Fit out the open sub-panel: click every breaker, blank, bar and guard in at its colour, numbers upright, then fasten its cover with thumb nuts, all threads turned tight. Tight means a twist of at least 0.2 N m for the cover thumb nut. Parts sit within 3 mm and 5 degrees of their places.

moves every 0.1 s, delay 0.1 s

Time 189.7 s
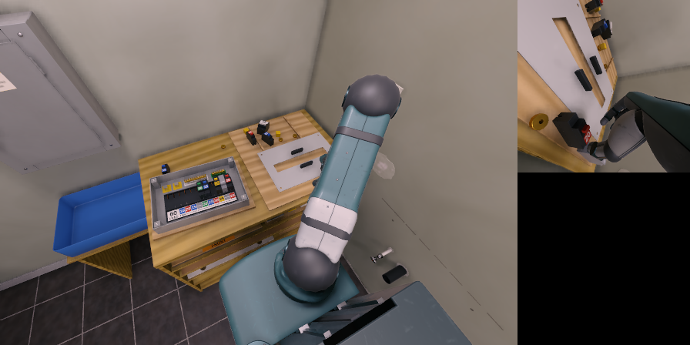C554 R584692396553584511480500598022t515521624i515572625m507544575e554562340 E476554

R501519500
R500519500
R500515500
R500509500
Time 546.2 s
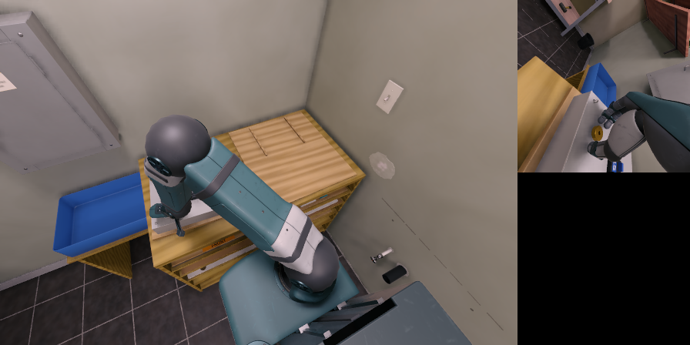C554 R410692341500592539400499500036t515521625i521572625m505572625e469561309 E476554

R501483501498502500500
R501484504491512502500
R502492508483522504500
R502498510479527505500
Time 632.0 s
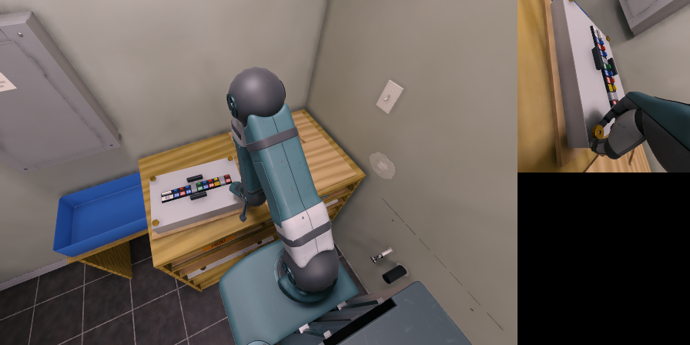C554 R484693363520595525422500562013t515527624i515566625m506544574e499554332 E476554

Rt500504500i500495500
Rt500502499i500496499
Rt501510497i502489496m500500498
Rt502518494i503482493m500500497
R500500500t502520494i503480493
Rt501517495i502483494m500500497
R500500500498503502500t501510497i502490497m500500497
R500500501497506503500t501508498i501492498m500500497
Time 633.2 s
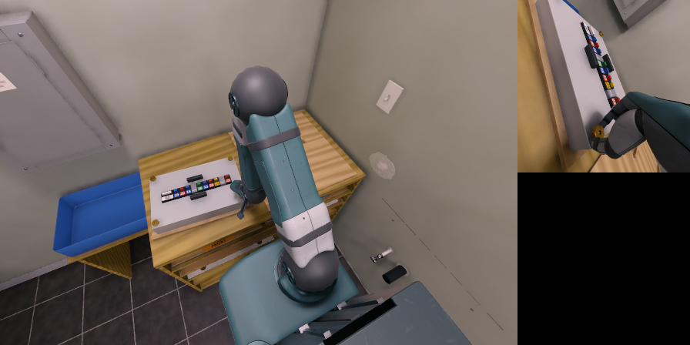C554 R484693363517597517429500570010t514529624i515563625m507544567e500553331 E476554

R501500501497507503500t503513497i502487496m500500497
R501500501497507503500t504515496i502485495
R502500501497507503500t504517495i502484495m500501498
R502500501497507503500t505520494i503482494
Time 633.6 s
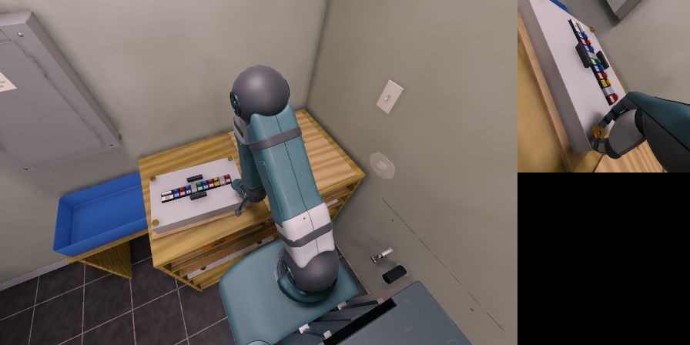C554 R483693363514598512435500576009t513529624i516563625m507544564e501553331 E476554

R502500501497507504500i503481493
R502500501497507504500
R502500501497507504500t507520493
R502499501498507504500
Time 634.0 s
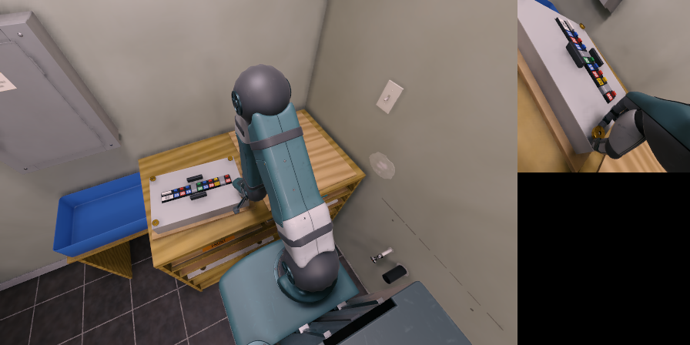C554 R483693363509599506444500583009t512529624i516562625m507545563e501553331 E476554

R503499501498507504500
R503500501497507504500
R503500501497507504500t509521494i503482494
R503500501498507504500
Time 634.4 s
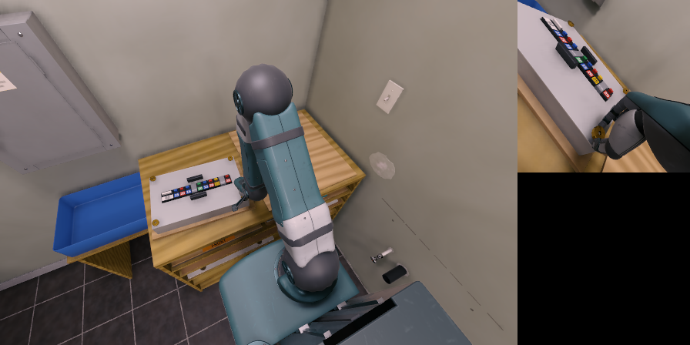C554 R484693363504600502452500588009t511529624i516562625m507545563e502553331 E476554

R503500501498507504500
R503500501498507504500
R503500501498507504500
R503500501498507504500t511520493
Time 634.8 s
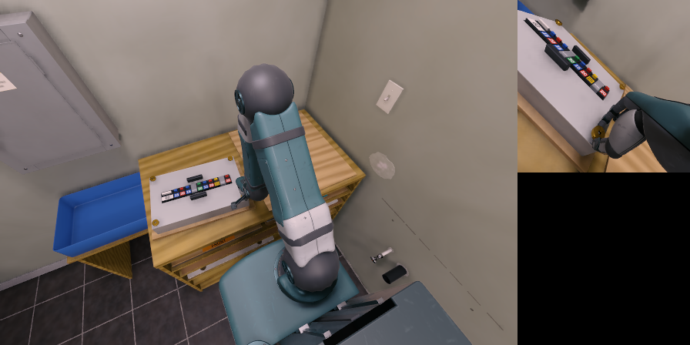C554 R484693363498600499461500592009t511530624i517563625m507545563e503553332 E476554

R503500501498507504500
R503500501498507504500
R503500500499507504500
R503500500499507505500
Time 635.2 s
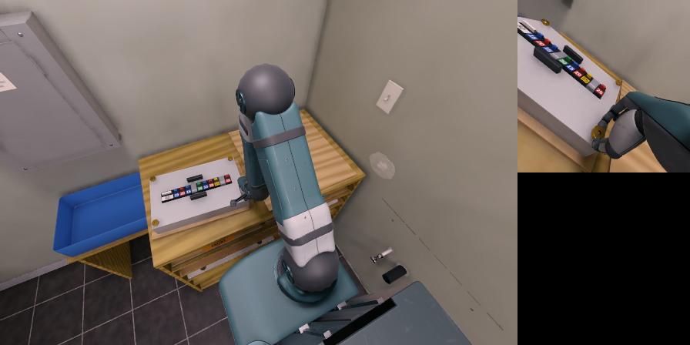C554 R484693363493600497468500595009t512530624i517563625m507545563e503553332 E476554

R503500501499508505500t512520493
R503500501498508505500
R503500501499507505500
R503500500499507505500
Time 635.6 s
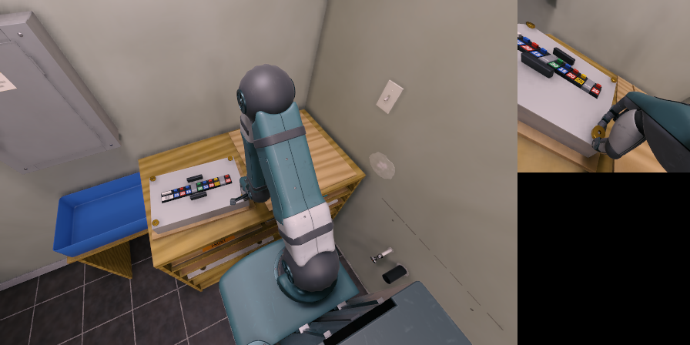C554 R484693363485599497479500598009t512530624i517563625m507545563e503554333 E476554

R503500500499507505500t513520493i501481493
R503500501499507505500
R503500500499508505500
R503500500499507505500
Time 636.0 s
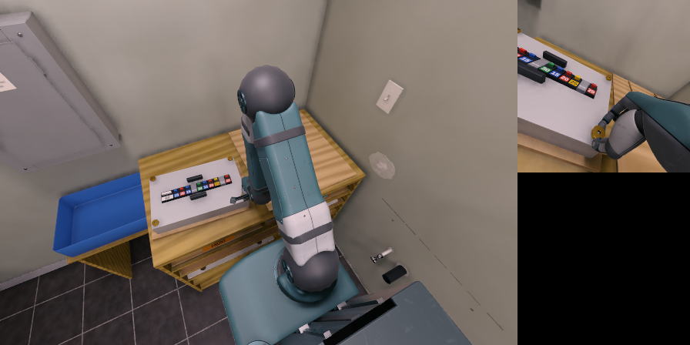C554 R484693363477597498489500599009t512530624i516563625m507545562e503555334 E476554

Rt513520493i503482493
R500500501500502501500
hold
hold
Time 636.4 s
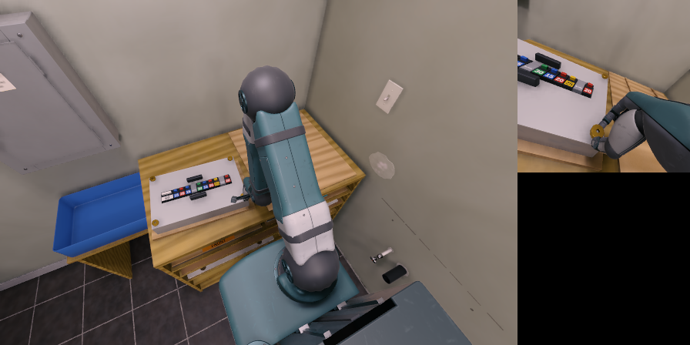C554 R485693363474596498494500600008t514530623i516563625m507545562e503555335 E476554

Rt509515496i501487496
Rt503505499i500496499
Rt500499500i500501500
Rt500497500i500503500
Rt501495500i500505500
Rt502494500i500506500m500499505
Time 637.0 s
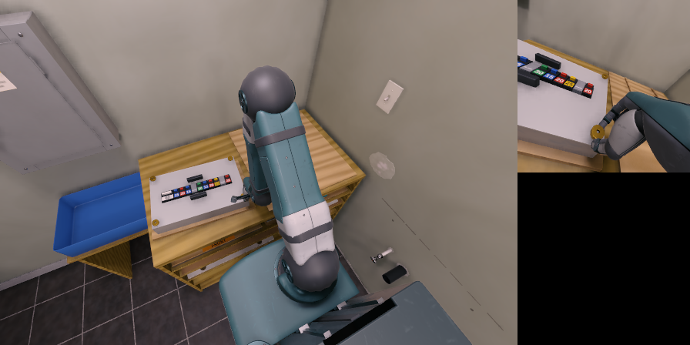C554 R485693363474596498494500600013t512528624i515565625m507545562e504555335 E476554

Rt503494500m500498507
Rt502497500m500498508
Rm499500506
Rm499500505
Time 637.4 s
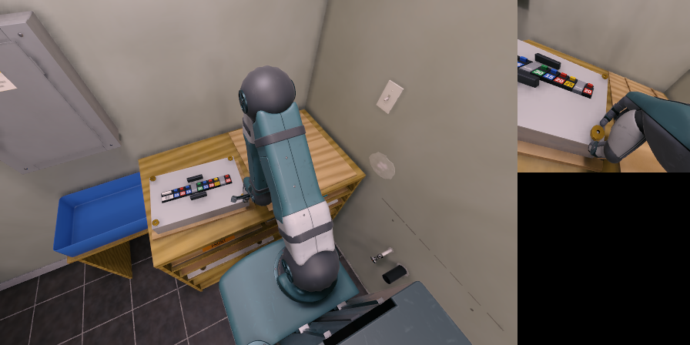C554 R485693363474596498494500600020t515522624i515570625m507543570e504555335 E476554

Rt500501501m500500502
Rm500500502
hold
R500500499500499500500
R499500500500496497500
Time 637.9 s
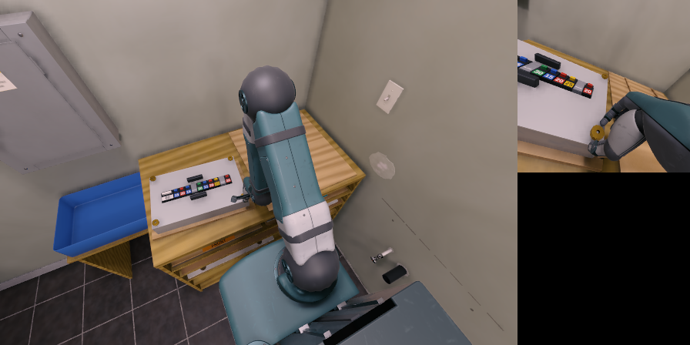C554 R485693363474596498494500600019t515523625i515571625m506543573e504555335 E476554

R498499500501492494500
R497499500502486490500
R496500500503480486500
R496500500504477484500
